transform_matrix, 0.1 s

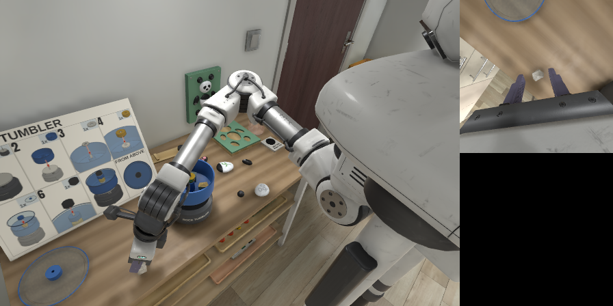R 421 427 66, 13 31 -94, 92 -39 0, 48. Base. Camera 59 410 671, 66 -40 -63, -46 -89 8
matrix: 0.367 0.922 0.126 0.421 0.870 -0.388 0.306 0.427 0.331 -0.003 -0.944 0.066; gripper: 0.048
base: 0.000 0.000 0.000

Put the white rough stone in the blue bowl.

matrix: 0.434 0.889 0.150 0.420 0.838 -0.459 0.295 0.427 0.331 -0.003 -0.944 0.064; gripper: 0.043
